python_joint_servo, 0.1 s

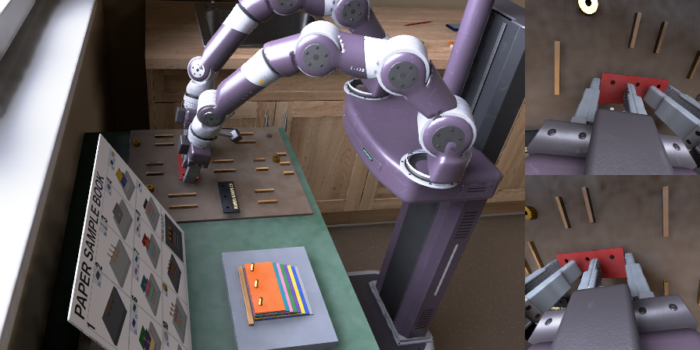R joints 2 40 28 75 33 28 -29, 559 -149 831, 21 25 -94, 0 -97 -26, 38. L joints -23 46 30 61 19 27 9, 560 -60 831, 22 -26 -94, 0 -97 26, 37. Torso joints 673. Base. Camera 623 941 1555, -20 -79 -59, -98 19 8
right.servo_j([0.036, 0.705, 0.497, 1.310, 0.584, 0.491, -0.508])
right.gripper.move(0.038)
left.servo_j([-0.403, 0.795, 0.522, 1.059, 0.331, 0.476, 0.157])
left.gripper.move(0.037)
torso.move(0.673)
base.move(0.000, 0.000, 0.000)

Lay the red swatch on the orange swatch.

right.servo_j([0.032, 0.705, 0.497, 1.310, 0.586, 0.492, -0.505])
right.gripper.move(0.037)
left.servo_j([-0.405, 0.792, 0.526, 1.059, 0.348, 0.473, 0.145])
